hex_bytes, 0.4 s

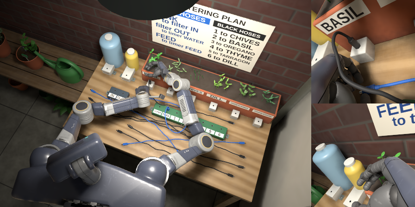R -63 1316 808, -85 51 12, 14 -1 99, 28, tips 15 25 124, 23 69 125, 6 68 125, -10 40 66, -21 39 60. L -81 1511 743, 0 100 0, 9 0 -100, 10, tips 17 -29 106, 18 -65 107, 6 -43 74, -10 -40 66, -21 -39 60. Base. Camera 2372, -1 91 42, 100 2 0

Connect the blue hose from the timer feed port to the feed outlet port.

800800800800800800B548008008008008008008008008008008008008008008007FD8038B6800800800E4D800800800800800800800800800800800800800800800800800800
